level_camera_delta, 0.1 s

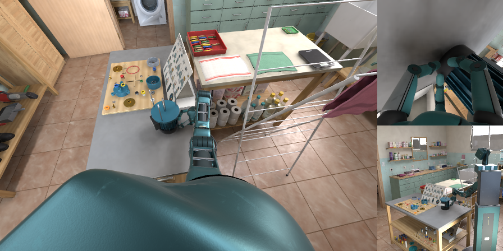R -46 711 472, -70 71 -3, -71 -70 -2, 25, tips 0 -8 152, 23 13 150, -24 14 150. Base. Head 34 57. Camera 737, 0 84 54, 100 0 0

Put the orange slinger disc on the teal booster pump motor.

R474499498500499501516t500500500i510506504m490506504 B500500500
